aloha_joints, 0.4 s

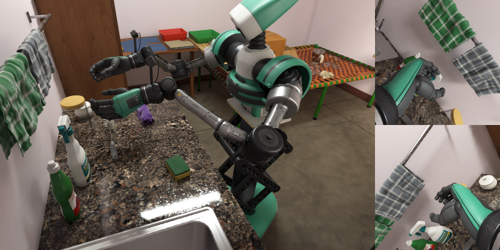R joints 60 31 -40 103 11 -60 133, 667 -86 469, 70 70 -12, 69 -72 -11, 40, tips 15 19 124, 21 74 125, 4 74 125, -13 75 122, -28 77 109. L joints 71 44 -55 104 18 -54 146, 669 122 465, 71 -69 -13, -68 -72 11, 40, tips 15 -20 124, 21 -75 126, 4 -74 126, -13 -75 122, -27 -77 109. Torso joints 294. Base. Camera 626 851 826, -27 -78 -57, -94 33 -1
[1.246, 0.773, -0.963, 1.816, 0.311, -0.950, 2.542, 0.41, 0.015, -0.020, 0.124, 0.021, -0.075, 0.126, 0.004, -0.074, 0.126, -0.013, -0.075, 0.122, -0.027, -0.077, 0.109, 1.053, 0.535, -0.703, 1.805, 0.194, -1.046, 2.329, 0.42, 0.015, 0.019, 0.124, 0.021, 0.074, 0.125, 0.004, 0.074, 0.125, -0.013, 0.075, 0.122, -0.028, 0.077, 0.109, 0.294, 0.000, 0.000, 0.000]

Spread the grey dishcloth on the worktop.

[1.238, 0.751, -0.952, 1.760, 0.258, -0.864, 2.550, 0.41, 0.015, -0.020, 0.124, 0.021, -0.075, 0.126, 0.004, -0.074, 0.126, -0.013, -0.074, 0.122, -0.027, -0.077, 0.109, 1.055, 0.519, -0.697, 1.750, 0.158, -0.946, 2.326, 0.42, 0.015, 0.019, 0.124, 0.021, 0.075, 0.125, 0.004, 0.074, 0.125, -0.013, 0.075, 0.122, -0.027, 0.077, 0.109, 0.294, 0.000, 0.000, 0.000]
